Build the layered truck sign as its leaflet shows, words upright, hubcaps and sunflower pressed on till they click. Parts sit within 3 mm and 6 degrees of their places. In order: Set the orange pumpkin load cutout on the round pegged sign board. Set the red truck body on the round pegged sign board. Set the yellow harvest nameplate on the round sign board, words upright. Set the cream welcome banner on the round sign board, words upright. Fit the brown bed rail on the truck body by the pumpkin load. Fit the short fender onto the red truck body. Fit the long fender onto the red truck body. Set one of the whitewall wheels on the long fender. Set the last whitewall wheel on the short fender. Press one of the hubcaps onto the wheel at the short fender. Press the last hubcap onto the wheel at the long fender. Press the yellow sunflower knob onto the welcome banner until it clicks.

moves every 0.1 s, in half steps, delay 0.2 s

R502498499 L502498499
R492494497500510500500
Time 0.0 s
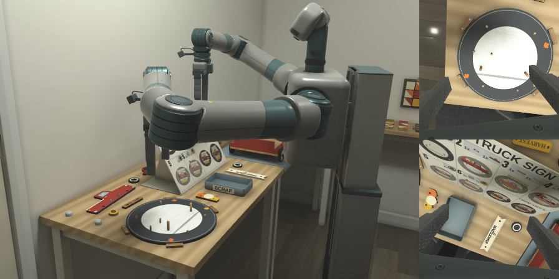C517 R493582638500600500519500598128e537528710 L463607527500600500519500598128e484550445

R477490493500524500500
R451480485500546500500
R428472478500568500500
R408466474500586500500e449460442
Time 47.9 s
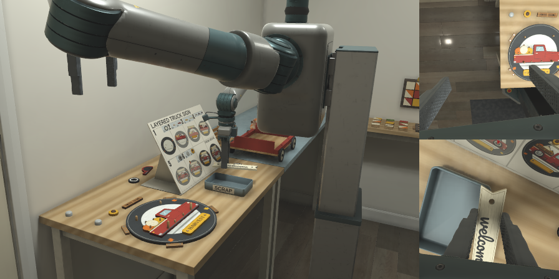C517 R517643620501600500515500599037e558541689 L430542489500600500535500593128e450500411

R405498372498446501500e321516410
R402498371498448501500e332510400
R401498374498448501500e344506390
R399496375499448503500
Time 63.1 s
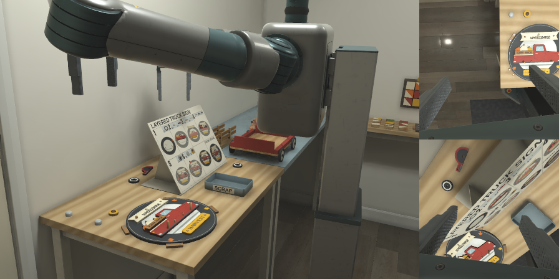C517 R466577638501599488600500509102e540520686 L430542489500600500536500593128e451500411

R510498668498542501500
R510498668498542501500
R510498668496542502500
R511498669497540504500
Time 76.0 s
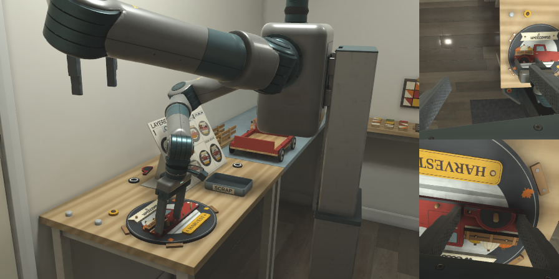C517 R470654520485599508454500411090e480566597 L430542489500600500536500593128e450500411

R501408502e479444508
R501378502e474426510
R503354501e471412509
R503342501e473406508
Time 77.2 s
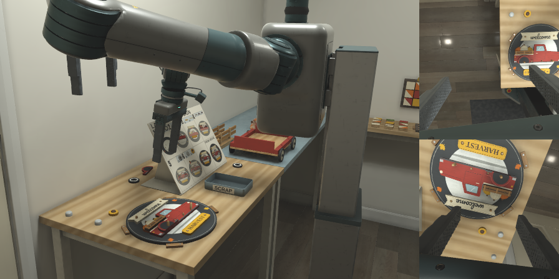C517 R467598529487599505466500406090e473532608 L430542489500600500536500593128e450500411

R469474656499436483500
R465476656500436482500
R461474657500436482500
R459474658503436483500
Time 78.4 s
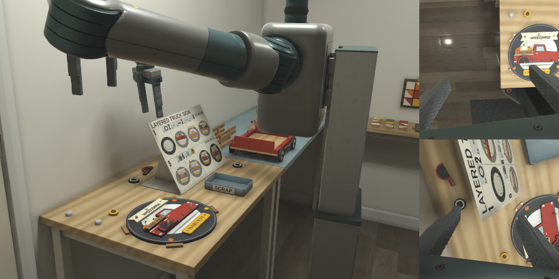C517 R447584606511599509567499426090e499521659 L430542489500600500536500593128e451500411

R453474663516434492500
R454482661516436492500
R462520639515444495500
R469564612514454498500
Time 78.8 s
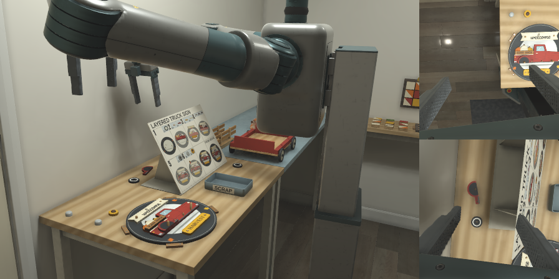C517 R439580632511597521589499455090e504514663 L430542489500600500535500593128e451500411

R480612571511470499500
R491642537
R497660512
R501666502
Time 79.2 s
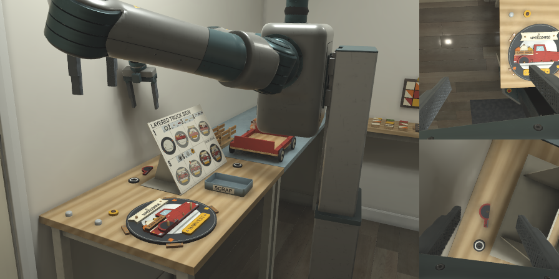C517 R434591649508595529597499477090e506517665 L430542489500600500536500593128e451500411

R503668496
R504666498
R503658496
R504646498
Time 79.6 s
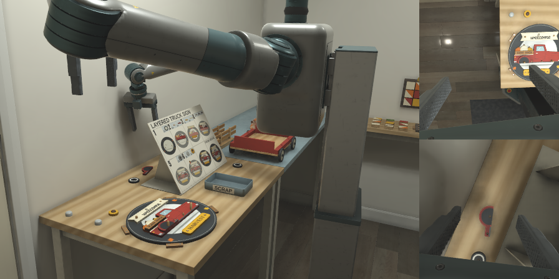C517 R433618650508595530598499479090e505531664 L430542489500600500536500593128e451500411

R504620498
R504592498
R503554501
hold
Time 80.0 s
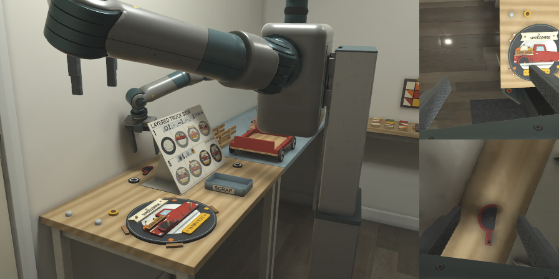C517 R433641650508595530598499479090e503545660 L430542489500600500536500593128e451500411

hold
hold
R502500499
hold
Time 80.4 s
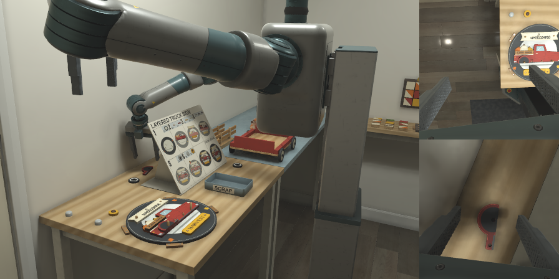C517 R433646650507595530598500479090e503549658 L430542489500600500536500593128e451500411

R502502499500500500465
R503508501500498500500
R503520501
R504532503
R503542501
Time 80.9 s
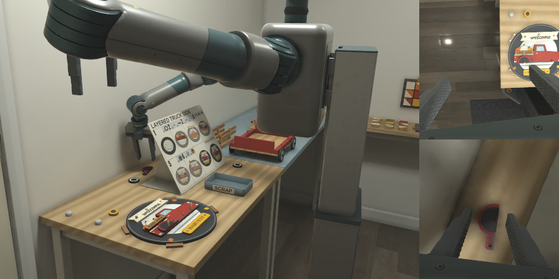C517 R433647650507595530598500479055e503549658 L430542489500600500535500593128e451500411

R501546502
R503542501
R503536501
R503524501
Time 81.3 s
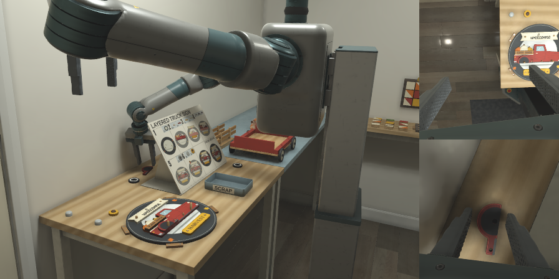C517 R433654650507595530598499480055e502553656 L430542489500600500535500593128e451500411

hold
R502504499
hold
hold
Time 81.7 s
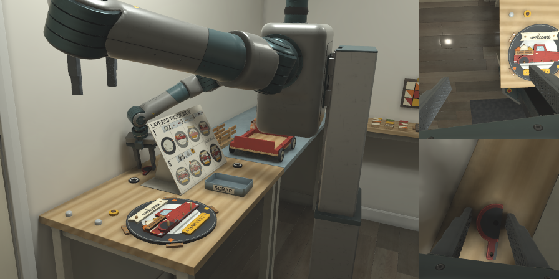C517 R433658651507595530598499480055e502556654 L430542489500600500536500593128e451500411

hold
R503498501498500501460
R503498501498500501460
R503498501500500500460
R503498501500500500490
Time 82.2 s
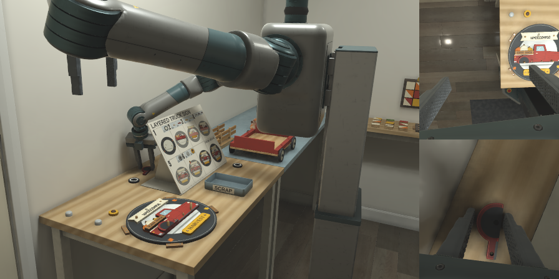C517 R433658650507595530598500480038e502556654 L430542489500600500536500593128e451500411

R503494501500500500490
R503476501500500500490
R502448499
R502412499
R503380501
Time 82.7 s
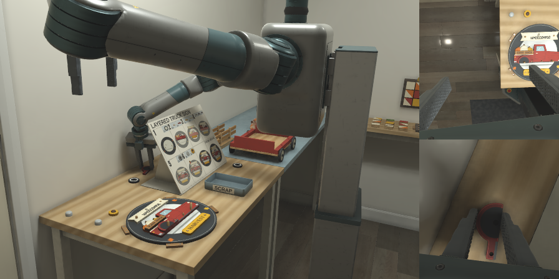C517 R433657650507595530598500480039e502555655 L430542489500600500535500593128e451500411

R504356503
R503344501500500500500
R503338501
R503336501
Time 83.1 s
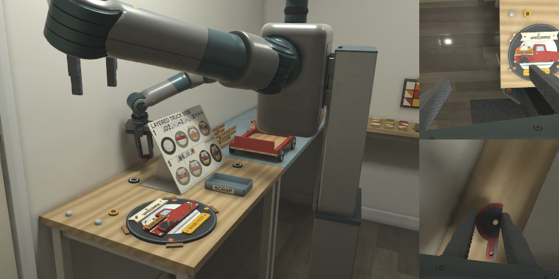C517 R433641650506595530598500480039e503546660 L430542489500600500536500593128e451500411

R505334502
R503334501
R504334500
R506338495
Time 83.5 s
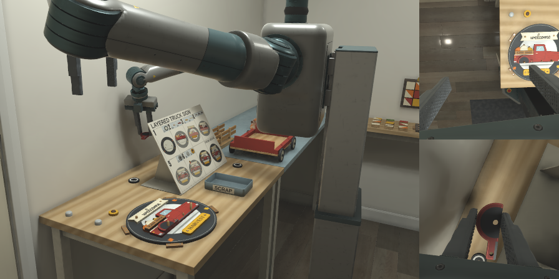C517 R433614651505595530598501480039e506532665 L430542489500600500535500593128e451500411

R518354472499502498500
R534380440499504498500
R551428406500508500500e488440484
R565474379500510500500e484456481
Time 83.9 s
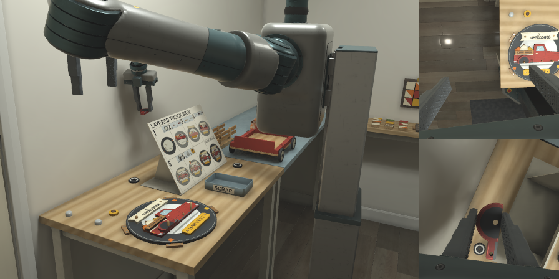C517 R434588649506595530598500480039e507518666 L430542489500600500535500593128e451500411

R573506364499512498500
R577522358499512498500e467486467
R579528357499512498500e457484456
R579530357499512498500e452488450
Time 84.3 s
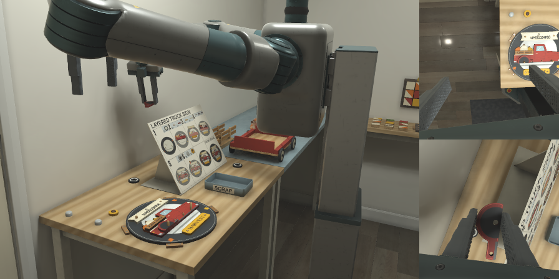C517 R442580632507595530597501475039e506510664 L430542489500600500535500593128e451500411

R579530357499512498500e448500445
R580530354497512499500e442512437
R580530354497512499500e438518430
R578530355497512499500e437518421
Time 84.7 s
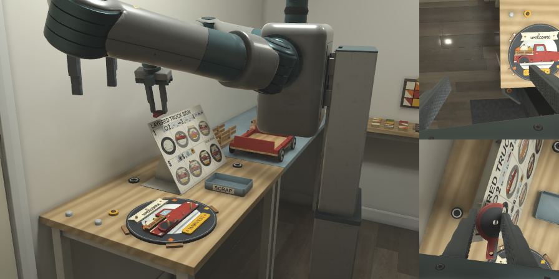C517 R455585609509595530595501469039e499508657 L430542489500600500536500593128e451500411

R579530357497512499500
R579528357497512499500
R578528355499512498500
R577532358499510498500
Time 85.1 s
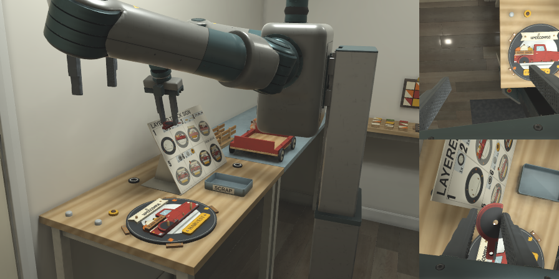C517 R467590586511595529593501463039e489510645 L430543489500600500535500593128e451500411

R572550367499510498500
R565572384497508499500
R546606419498506501500
R527632454498504501500
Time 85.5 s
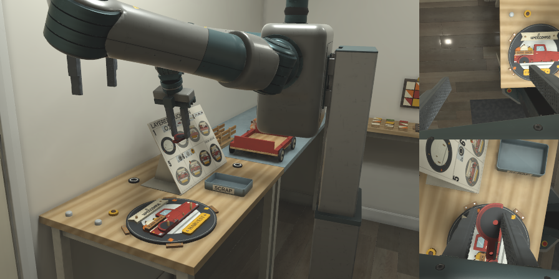C517 R478594566513595529591500458039e478515626 L430542489500600500536500593128e450500411

R513652481
R506658495
R505654497
R504642500e516606492
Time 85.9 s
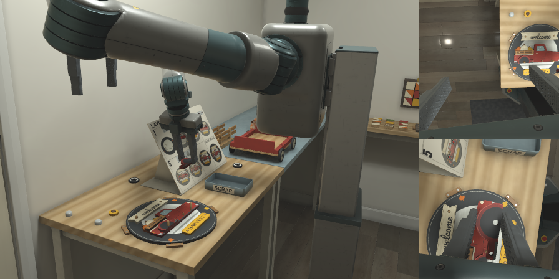C517 R485615552515595528589500455039e474530616 L430542489500600500536500593128e450500411

R504616500e517590494
R503588501
R503552501
hold
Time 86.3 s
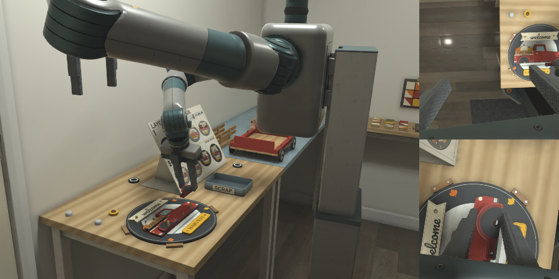C517 R485639552515595528589499455039e476547613 L430542489500600500535500593128e450500411

R503508501
hold
hold
hold
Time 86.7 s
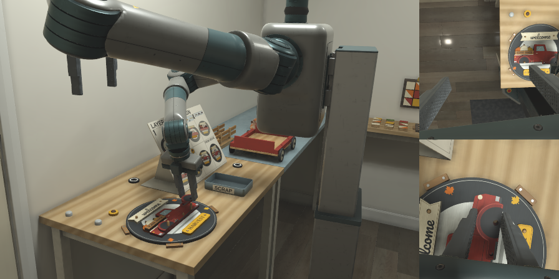C517 R485645552514595528589500455039e478552613 L430542489500600500535500593128e450500411

R503500501
R504504503500502500500
R504510503
R503516501
R503520501
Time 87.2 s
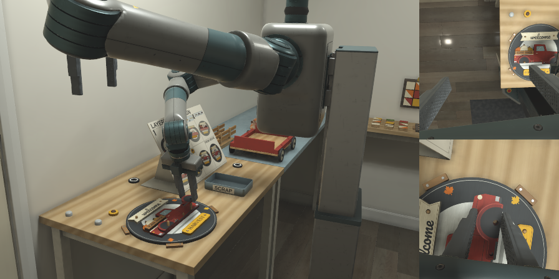C517 R485646552514595527589500455039e478552613 L430542489500600500535500593128e450500411

R503522501
R503522501
R503522501
R502520499
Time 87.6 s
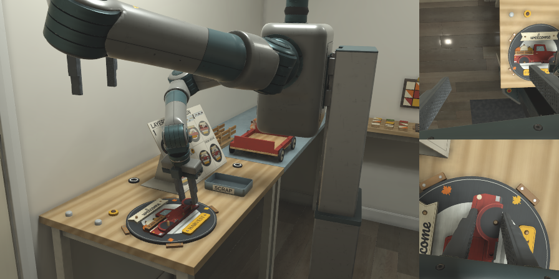C517 R485649552514595527589500454039e478554613 L430542489500600500536500593128e450500411

R502520499
hold
hold
hold
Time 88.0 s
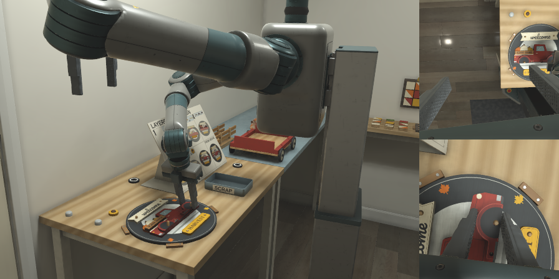C517 R485653552514595527589500454039e479557612 L430542489500600500536500593128e450500411

hold
R503500501500500500523
hold
hold
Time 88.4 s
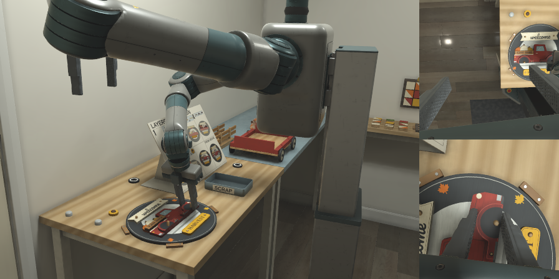C517 R485654552514595528589500454044e479557612 L430542489500600500536500593128e450500411

hold
R503492501
R501466502
R503440505
R510432522498500501500
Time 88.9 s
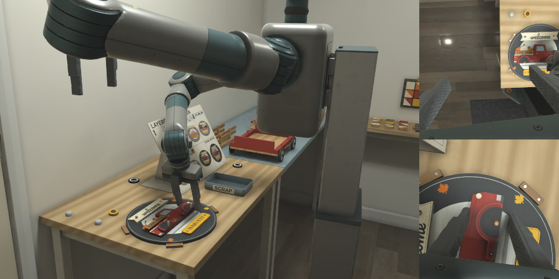C517 R485653552515595528589500454062e479557612 L430542489500600500535500593128e450500411

R524444546496502502500
R539462579495504503500
R553476608493506503500
R560488629491506504500
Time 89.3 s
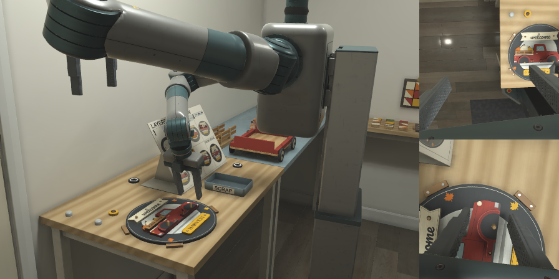C517 R487644556514595526589500454062e478551617 L430542489500600500536500593128e450500411

R568496640491506504500e582476656
R571498646491506504500e599472659
R572498645491506504500e616472658
R572500645491506504500e633468656
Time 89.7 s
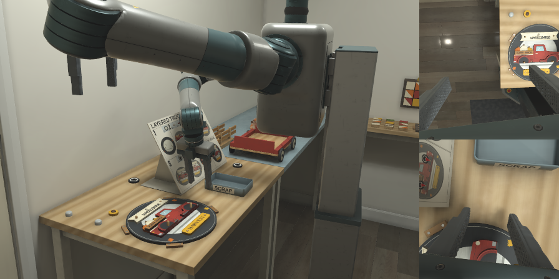C517 R496642577512597521587500451062e488548639 L430542489500600500536500593128e450500411

R573500647492508506500e651468648
R571500648490508507500e671464639
R571500646490506507500e686458629
R571500646492506506500e699456614
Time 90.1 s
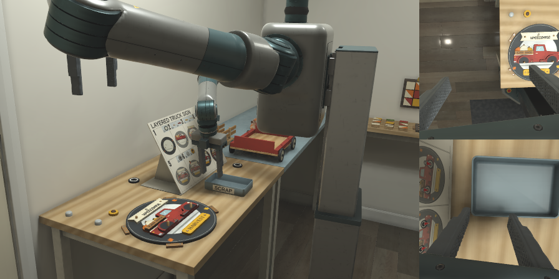C517 R505642598510598516586500448062e508543665 L430542489500600500535500593128e451500411

R569500642492506506500e704456592
R568500640492508506500e711454573
R566500637492506506500e719468552
R565500638490506507500e733486530
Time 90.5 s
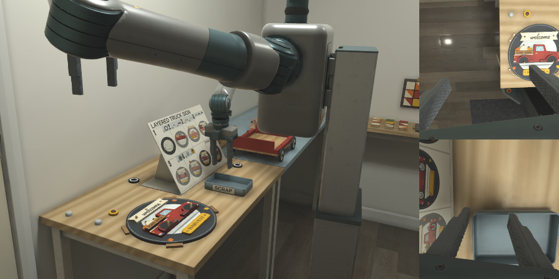C517 R516642622507599510584500445062e539536685 L430542489500600500536500593128e451500411

R565500638492506506500e722488513
R564504636492506506500e699490495
R560510629494506507500e665490485
R551518609496506506500
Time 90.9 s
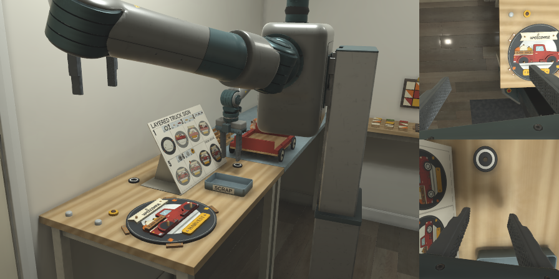C517 R527643647503600503581499442062e576532692 L430542489500600500535500593128e451500411

R541522582497504504500
R526518550
hold
R503504507501500502500
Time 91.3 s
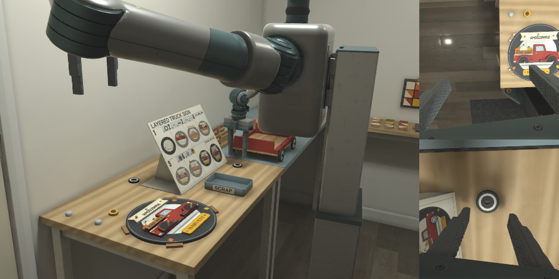C517 R535646664501600500580499440062e599531690 L430542489500600500535500593128e450500411

R503500501
hold
hold
R501518497
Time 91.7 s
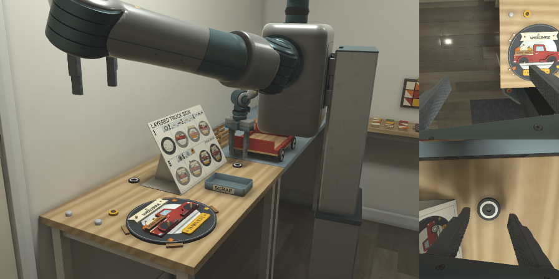C517 R536647666500600500580500440062e601530690 L430542489500600500536500593128e450500411

R501536497
R499552498
R499554498
R501546497
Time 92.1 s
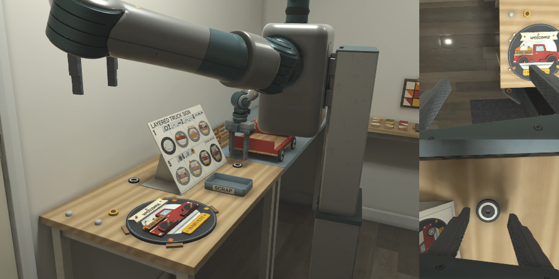C517 R536649666500600500580500440062e600531690 L430542489500600500536500593128e450500411

R501534497
R501520497
hold
R502502499500500500500
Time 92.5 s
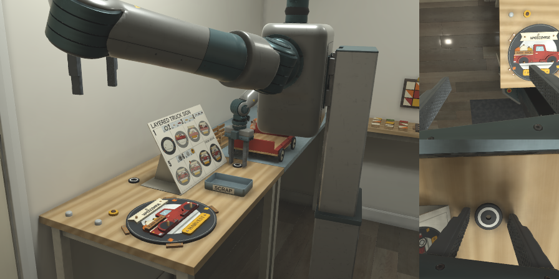C517 R536658666500600500580500440062e595534691 L430542489500600500536500593128e450500411

hold
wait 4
R500498496
hold
hold
